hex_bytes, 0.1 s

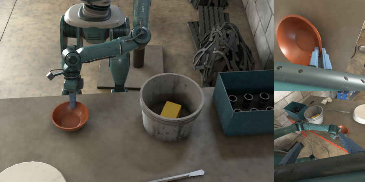R -308 821 1329, 64 59 -49, -63 4 -78, 110. L -222 1221 1082, 0 94 -34, 3 34 94, 8. Camera 1257, 3 72 69, 100 -4 0

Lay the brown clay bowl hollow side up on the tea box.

8008008008008008000007D57BA74E800800800FFF
